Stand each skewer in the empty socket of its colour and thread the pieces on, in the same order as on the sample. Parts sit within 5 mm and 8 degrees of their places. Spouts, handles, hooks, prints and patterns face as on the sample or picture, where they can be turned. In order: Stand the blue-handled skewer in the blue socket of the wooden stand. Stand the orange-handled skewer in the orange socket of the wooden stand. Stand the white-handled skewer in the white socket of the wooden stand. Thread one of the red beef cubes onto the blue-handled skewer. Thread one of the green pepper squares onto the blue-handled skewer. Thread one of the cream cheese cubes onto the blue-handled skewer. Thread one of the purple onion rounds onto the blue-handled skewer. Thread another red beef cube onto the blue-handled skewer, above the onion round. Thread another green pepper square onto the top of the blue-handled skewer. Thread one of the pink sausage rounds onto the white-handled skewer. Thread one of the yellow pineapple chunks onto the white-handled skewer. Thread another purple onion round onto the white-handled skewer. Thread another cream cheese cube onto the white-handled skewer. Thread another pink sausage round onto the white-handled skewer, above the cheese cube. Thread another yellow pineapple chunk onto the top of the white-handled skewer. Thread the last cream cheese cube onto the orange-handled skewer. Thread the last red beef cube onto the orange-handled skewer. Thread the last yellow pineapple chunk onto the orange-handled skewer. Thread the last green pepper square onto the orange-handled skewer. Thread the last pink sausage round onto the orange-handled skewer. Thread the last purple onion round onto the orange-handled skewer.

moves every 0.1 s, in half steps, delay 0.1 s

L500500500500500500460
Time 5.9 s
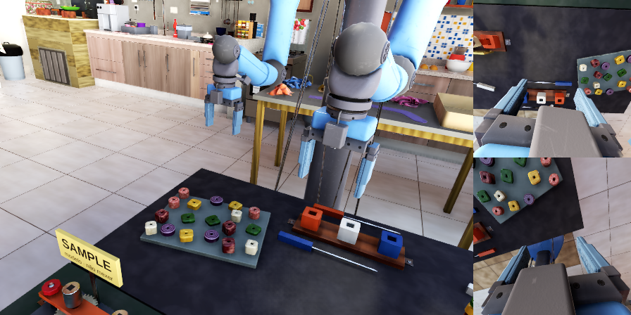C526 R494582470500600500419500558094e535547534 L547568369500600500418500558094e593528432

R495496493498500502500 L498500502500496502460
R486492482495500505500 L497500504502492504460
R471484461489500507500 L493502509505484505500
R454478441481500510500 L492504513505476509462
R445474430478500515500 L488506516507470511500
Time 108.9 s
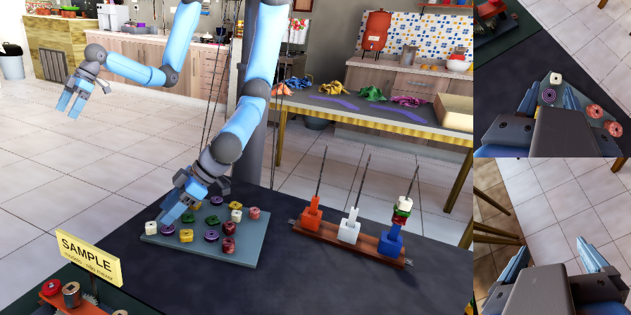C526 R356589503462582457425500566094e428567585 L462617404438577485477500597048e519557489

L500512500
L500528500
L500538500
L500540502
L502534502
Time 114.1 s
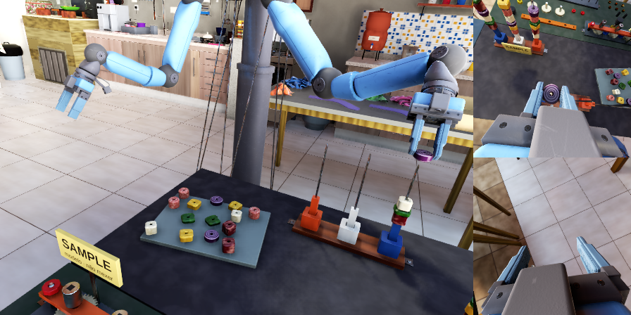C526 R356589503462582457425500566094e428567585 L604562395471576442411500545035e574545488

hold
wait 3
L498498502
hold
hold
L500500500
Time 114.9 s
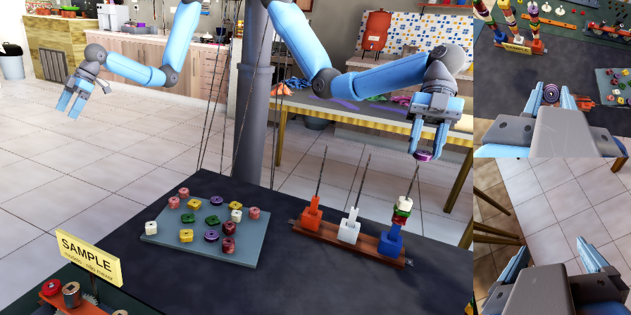C526 R356589503462582457425500566094e428567585 L604562396471577442411500545035e574545488

hold
L500506500
L500516498
L500524498
L500524500
L500528500
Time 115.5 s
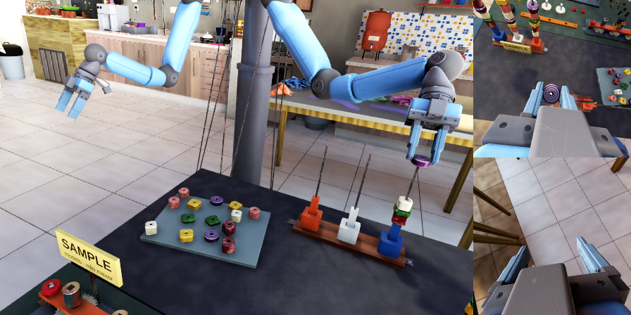C526 R356589503462582457425500566094e428567585 L604566395471577442411500545035e573546488

L500536502
L500556502
L500576500502500500500
L500582500
L500578500
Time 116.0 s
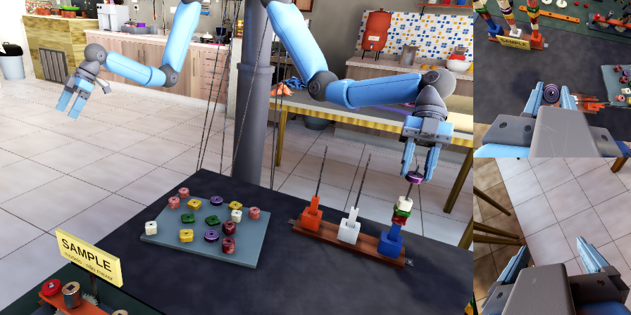C526 R356589503462582457425500566094e428567585 L604577396471576442411501545035e572548490

L500562500
L500546502
L500530502
L500518500
hold
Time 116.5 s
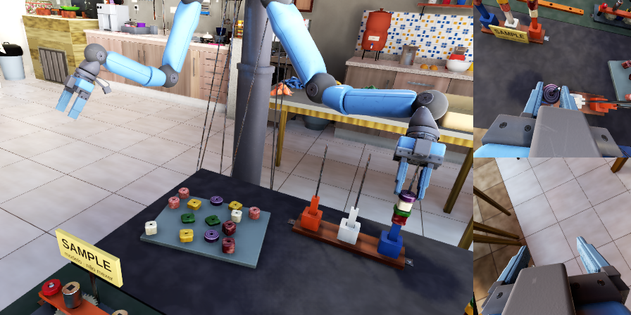C526 R356589503462582457425500566094e428567585 L604588396471576442411500545035e571550492

hold
L500510500502500500511
hold
hold
hold
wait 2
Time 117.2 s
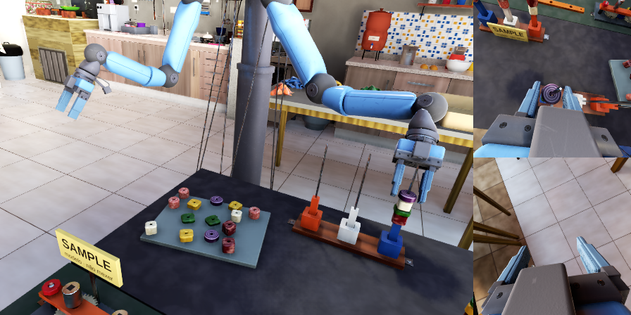C526 R356589503462582457425500566094e428567585 L604590396471577443411500545046e571550492

L503494510
L511492523
L516492542500500500497
L514490559500498500500
L492494564502492500500
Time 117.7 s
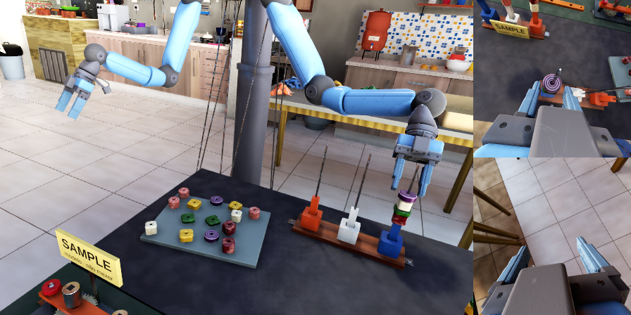C526 R356589503462582457425500566094e428567585 L606588402472577443410500545046e571552495

L455506558502486500500
L426516550502484500497
L411520546504482499500
L407522544504480499500
L407522544502480500500
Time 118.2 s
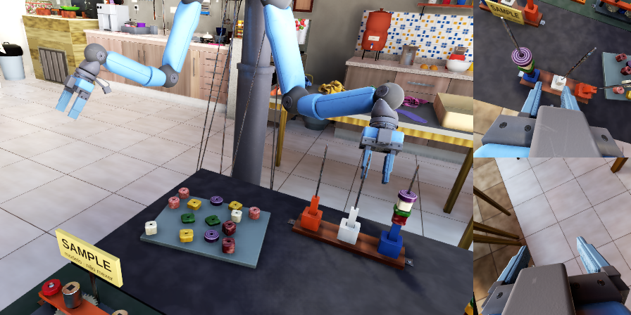C526 R356589503462582457425500566094e428567585 L590591417481578441405500531040e556566510

L409522546500480500500
L409522546500478500500
L409522542500478500500
L408522538500480502500
L406524524498482502500
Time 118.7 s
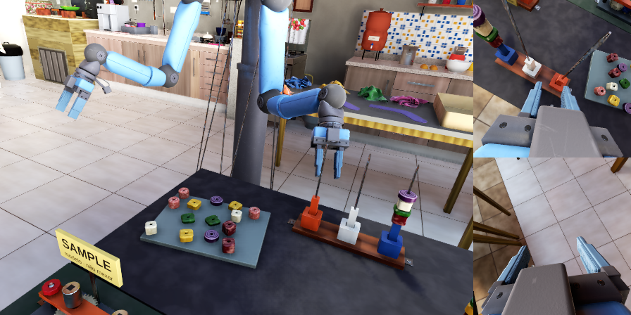C526 R356589503462582457425500566094e428567585 L565597430494579439401501511040e536574532

L404526502498484500500
L406526478498486500500
L414528455498488500500
L421526436498492500500
L424524429500494502500
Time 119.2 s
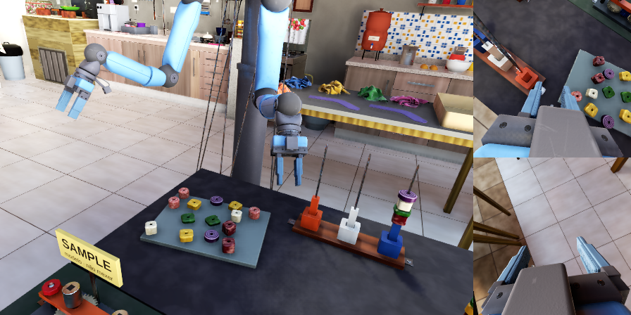C526 R356589503462582457425500566094e428567585 L540604425503578437400501497040e532574541

L426524427500494502500
L428524427498494500500
L428522427498494500500
L428522427500494502500
L430522428500494500500
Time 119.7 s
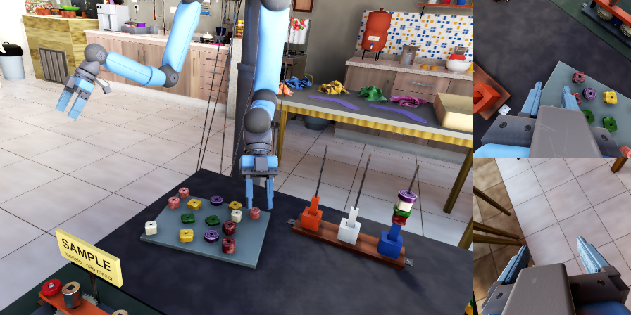C526 R356589503462582457425500566094e428567585 L520611405507577437400501490040e530572523

L433522430498494500500
L442518441498494500500
L458512457
L477506477500498502500
L493502493
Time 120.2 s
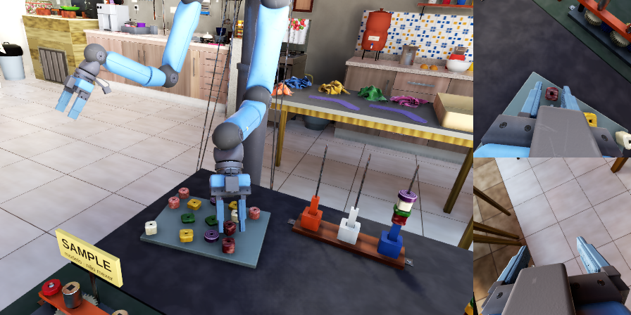C526 R356589503462582457425500566094e428567585 L504616390510577437401501486040e522566504

hold
hold
hold
hold
L500514498
L500528498
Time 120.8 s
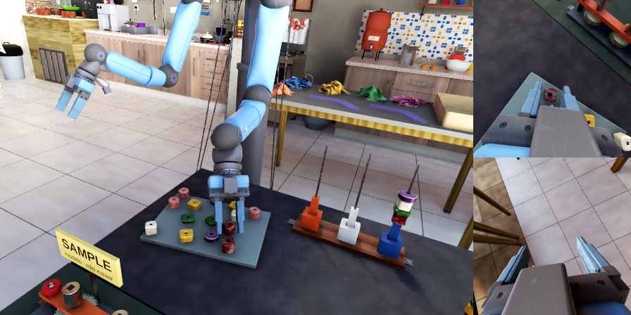C526 R356589503462582457425500566094e428567585 L504616389509577437401500485040e521565503

L502538500
L500542502
L500536502
L500524500
L500510500
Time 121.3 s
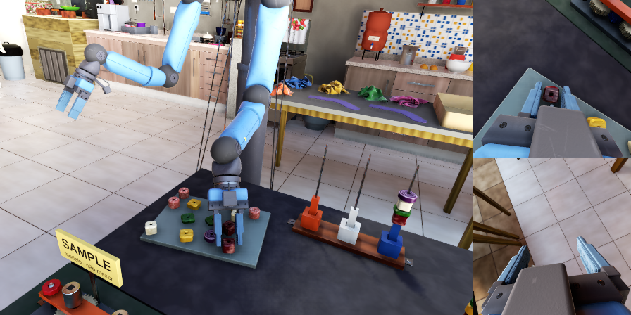C526 R356589503462582457425500566094e428567585 L504626389509577437401500485040e521565501

hold
hold
L500500500500500500487
hold
hold
hold
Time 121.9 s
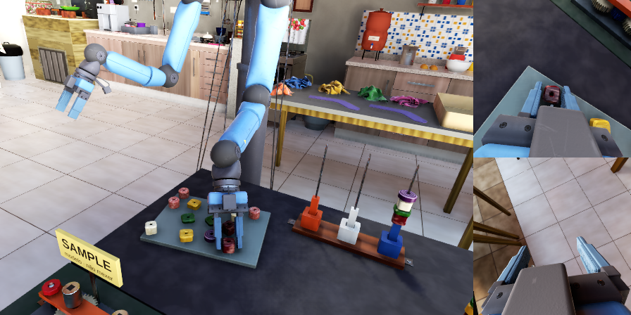C526 R356589503462582457425500566094e428567585 L504627389509577437401500485034e520564501

hold
hold
L500498502500500500497
hold
hold
hold
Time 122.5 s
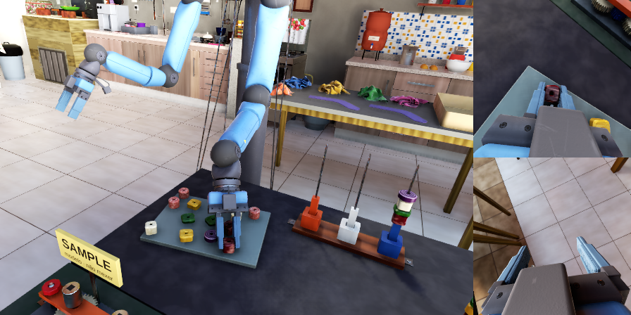C526 R356589503462582457425500566094e428567585 L504627389509577437401500485029e521565501

L500484500
L502464500
L510438501500502500500
L525420503500504498500
L547420504500508500500
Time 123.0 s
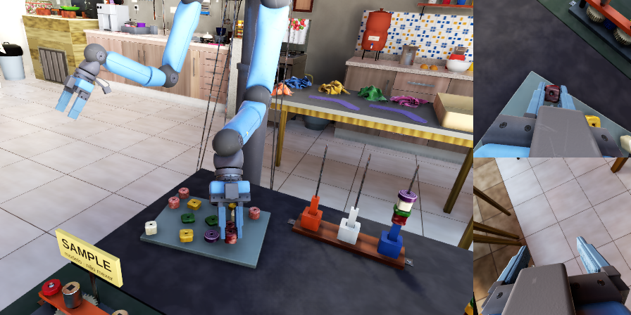C526 R356589503462582457425500566094e428567585 L505617389509577437401500486029e521565503

L565430504502512500500
L577436504502514500500
L581440506502514500500
L584442507502514500500
L581442506502514500500
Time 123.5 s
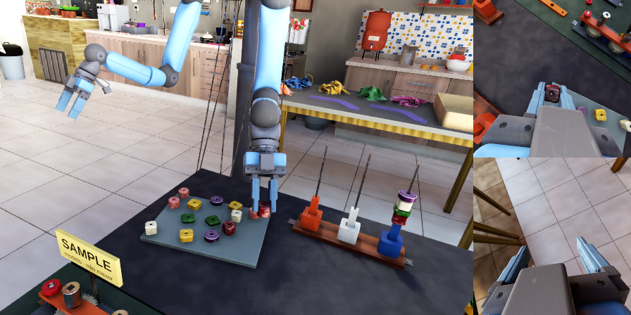C526 R356589503462582457425500566094e428567585 L524599390501578437400500498029e529567506

L581440506502514500500
L581440506502514500500
L583440505500514500500
L583442505500514500500
L581442506500514500500
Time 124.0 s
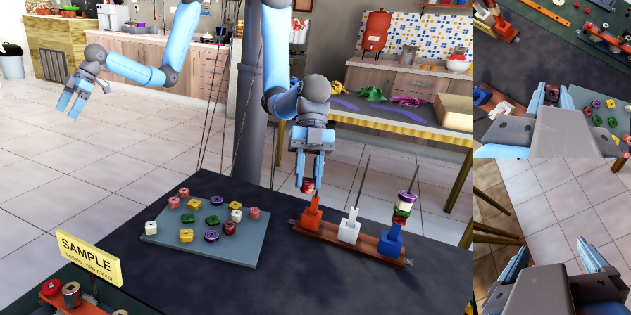C526 R356589503462582457425500566094e428567585 L547582392493578438401500512029e538566502

L581440506500514500500
L581440506500514500500
L583444505500514500500
L586450507500514500500
L590456507500514500500
